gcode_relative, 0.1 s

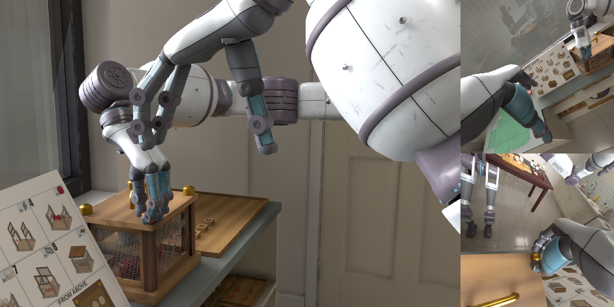R 701 230 190, 4 -1 -100, -84 54 -4, 19, tips 21 38 154, 34 78 155, 9 76 155. L 459 547 410, 0 1 -100, -100 2 0, 119, tips 21 14 152, 30 -130 154, 6 -130 154. Base. Camera 230 1171 543, 30 -93 -23, -95 -31 0

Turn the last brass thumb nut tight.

T1 G91 G1 X-0.2 Y-0.5 Z0.8 A0.4 B-0.1 C-10.1 S4.7
T1 M100 (thumb) -0.2 3.7 -0.9
T1 M100 (index) 0.1 -1.4 0.1
T1 M100 (middle) 0.2 -1.1 -0.7
